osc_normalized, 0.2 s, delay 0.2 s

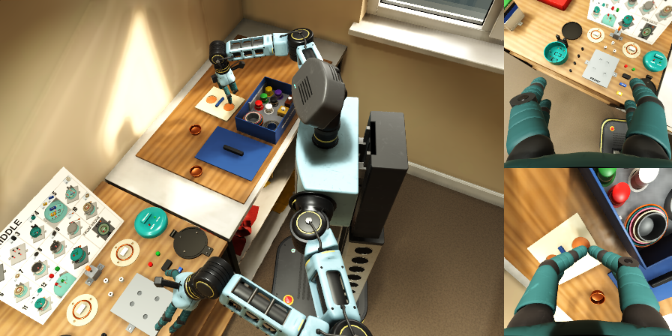R 442 -498 129, -5 -10 -99, -57 82 -5, 0, tips 19 -8 131, 19 8 131, -19 46 131, -19 -46 131. L 403 417 312, 61 5 -79, 9 -100 0, 112, tips 19 66 131, 19 -66 131, -19 -66 131, -19 66 131. Base. Camera 82 680 1316, 14 -56 -82, -99 -15 -7

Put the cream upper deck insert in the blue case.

[0.118, -0.067, -0.053, 0.042, 0.004, 0.223, 0.99, 0.000, 0.000, 0.000, 0.000, 0.000, 0.000, 0.000, 0.000, 0.000, 0.000, 0.000, 0.000, 0.000, 0.000, 0.000, 0.000, 0.000, 0.000, -1.00, 0.000, 0.000, 0.000, 0.000, 0.000, 0.000, 0.000, 0.000, 0.000, 0.000, 0.000, 0.000, 0.000, 0.000, 0.000]
